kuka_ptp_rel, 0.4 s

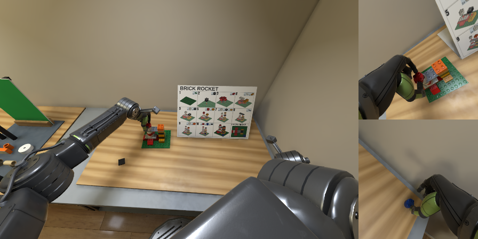R joints -46 9 53 136 4 -98 80, 52 -527 86, 3 0 -100, -40 -92 -1, 28, tips 15 17 124, 15 76 125, 7 43 74, -10 40 66, -21 39 60. L joints 73 -7 -84 50 61 -55 28, 574 -144 128, -10 1 -99, -83 55 9, 16, tips 17 -25 107, 17 -67 108, 6 -45 63, -10 -42 56, -22 -42 51. Torso joints 442. Base. Head -31 46. Camera 89 -44 662, 59 -36 -72, -52 -86 0

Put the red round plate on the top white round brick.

R: GRIP(27.8)
L: PTP_REL {A1 0.19, A2 0.16, A3 0.17, A4 0.39, A5 -0.01, A6 -0.32, A7 0.12}
L: GRIP(19.6)
L: SET_thumb({thumb_x -0.5, thumb_y 10.3, thumb_z 2.8})
L: SET_index({index_x -1.1, index_y -11.2, index_z 2.8})
L: SET_ring({ring_x 0.2, ring_y 1.0, ring_z 0.0})
